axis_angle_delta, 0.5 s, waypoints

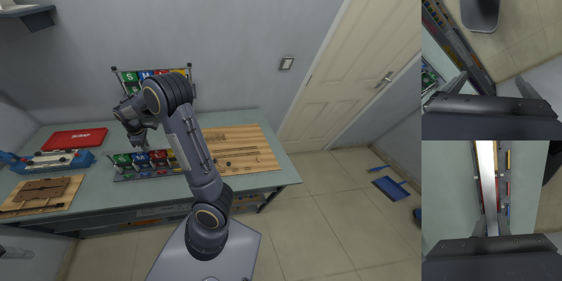R 496 -318 175, 0 0 -100, -57 82 0, 25. L 409 175 302, 0 0 -100, 0 100 0, 110. Base. Head -63 49. Camera 8 -70 737, 29 -59 -75, -89 -45 0

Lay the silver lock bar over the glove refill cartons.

right position: 0.0 0.0 -1.0; rotation: 0.77 -0.53 0.34 0.1; gripper: 0.1
left position: 0.0 0.0 0.0
base: 0.0 0.0 0.0
head: 0.1 0.0
